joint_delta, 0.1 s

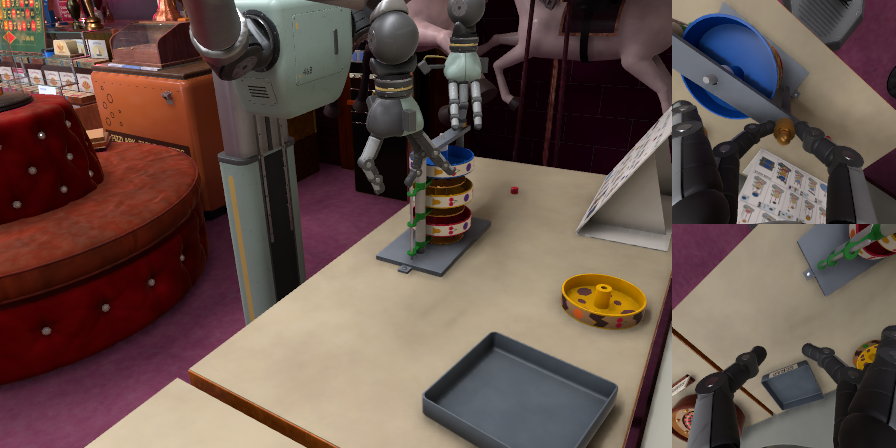R joints 135 46 -134 106 -74 26 83, 512 -318 1047, -1 0 -100, 51 86 -1, 41, tips 0 -30 145, 23 102 129, 0 29 147, -23 98 133. L joints 124 21 -110 110 -69 27 121, 470 53 1058, 0 -5 -100, -52 85 -4, 20, tips 0 22 146, 23 -98 133, 0 -17 146, -23 -100 131. Torso joints 730. Base. Camera 942 -1075 1385, -54 73 -43, 82 57 -6

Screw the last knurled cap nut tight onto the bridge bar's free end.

R499500500499501500500501t500500499i500500500m500500500r500504496 L523491471502531512234482t500479491i500506504m500526487r500506505 B500500500
